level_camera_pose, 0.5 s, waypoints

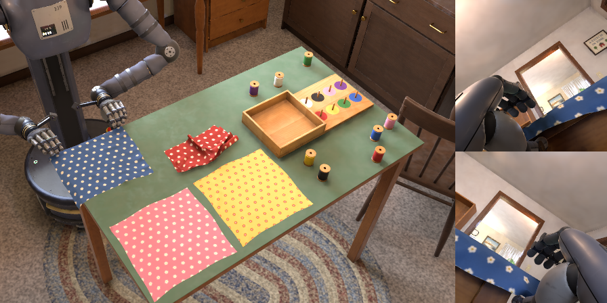R -506 1311 1115, 65 34 -68, 23 -94 -24, 56, tips 15 12 125, 21 85 126, 4 81 126, -13 81 122, -27 83 109. L -337 1311 1240, 45 34 -83, -16 94 30, 46, tips 15 -20 124, 21 -80 125, 4 -82 125, -12 -81 121, -27 -83 109. Base. Camera 1310, 3 75 66, 100 -4 0
R374828529565534432523406476056t500500500i500500500m500500500r500500500l500500500 L416828560545534417484594530046t500500500i500500500m500500500r500500500l500500500 B500500500

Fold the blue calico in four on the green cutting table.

R373825529565534432523406476041t500508500i500490500m500492500r500492500l500492500 L415825561545534417484594530037t500499500i500508500m500508500r500508500l500507500
